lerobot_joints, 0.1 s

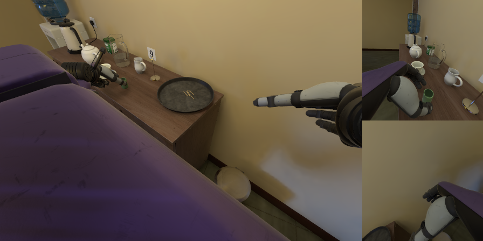R joints 85 21 -70 138 38 -110 154, 612 38 1136, 39 69 -61, 81 -58 -14, 168, tips 26 -19 216, 37 182 218, 7 183 219, -22 184 213, -49 181 180. L joints 2 18 56 130 16 -89 60, 502 898 918, 67 -2 -74, -3 -100 0, 70, tips 26 -33 218, 41 -130 219, 11 -130 219, -17 -70 115, -38 -70 103. Torso joints 405. Camera 120 52 1441, 52 45 -73, 65 -76 -1
{"right_j1.pos": 85.3, "right_j2.pos": 20.7, "right_j3.pos": -69.7, "right_j4.pos": 138.4, "right_j5.pos": 38.2, "right_j6.pos": -110.2, "right_j7.pos": 153.6, "right_grip.pos": 100, "right_thumb_x.pos": 26.2, "right_thumb_y.pos": -18.5, "right_thumb_z.pos": 216.2, "right_index_x.pos": 36.9, "right_index_y.pos": 182.3, "right_index_z.pos": 218.3, "right_middle_x.pos": 6.9, "right_middle_y.pos": 183.1, "right_middle_z.pos": 219.3, "right_ring_x.pos": -21.9, "right_ring_y.pos": 183.8, "right_ring_z.pos": 212.8, "right_little_x.pos": -49.1, "right_little_y.pos": 180.7, "right_little_z.pos": 180.0, "left_j1.pos": 2.3, "left_j2.pos": 18.4, "left_j3.pos": 56.5, "left_j4.pos": 130.2, "left_j5.pos": 15.9, "left_j6.pos": -88.7, "left_j7.pos": 59.7, "left_grip.pos": 42, "left_thumb_x.pos": 26.4, "left_thumb_y.pos": -33.4, "left_thumb_z.pos": 217.9, "left_index_x.pos": 41.2, "left_index_y.pos": -129.6, "left_index_z.pos": 219.2, "left_middle_x.pos": 11.0, "left_middle_y.pos": -130.1, "left_middle_z.pos": 219.1, "left_ring_x.pos": -17.2, "left_ring_y.pos": -70.4, "left_ring_z.pos": 115.2, "left_little_x.pos": -37.9, "left_little_y.pos": -69.8, "left_little_z.pos": 102.6, "t1.pos": 405.2}

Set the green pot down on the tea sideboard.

{"right_j1.pos": 85.3, "right_j2.pos": 20.7, "right_j3.pos": -69.7, "right_j4.pos": 138.4, "right_j5.pos": 38.1, "right_j6.pos": -110.3, "right_j7.pos": 153.7, "right_grip.pos": 100, "right_thumb_x.pos": 26.1, "right_thumb_y.pos": -18.5, "right_thumb_z.pos": 216.2, "right_index_x.pos": 36.9, "right_index_y.pos": 182.3, "right_index_z.pos": 218.3, "right_middle_x.pos": 6.9, "right_middle_y.pos": 183.1, "right_middle_z.pos": 219.3, "right_ring_x.pos": -21.9, "right_ring_y.pos": 183.8, "right_ring_z.pos": 212.8, "right_little_x.pos": -49.1, "right_little_y.pos": 180.7, "right_little_z.pos": 180.0, "left_j1.pos": 2.9, "left_j2.pos": 21.5, "left_j3.pos": 60.3, "left_j4.pos": 132.7, "left_j5.pos": 19.5, "left_j6.pos": -94.9, "left_j7.pos": 59.0, "left_grip.pos": 42, "left_thumb_x.pos": 26.5, "left_thumb_y.pos": -33.5, "left_thumb_z.pos": 218.0, "left_index_x.pos": 41.2, "left_index_y.pos": -129.4, "left_index_z.pos": 219.1, "left_middle_x.pos": 10.9, "left_middle_y.pos": -130.4, "left_middle_z.pos": 219.1, "left_ring_x.pos": -17.3, "left_ring_y.pos": -70.8, "left_ring_z.pos": 114.8, "left_little_x.pos": -37.2, "left_little_y.pos": -69.2, "left_little_z.pos": 103.2, "t1.pos": 405.3}
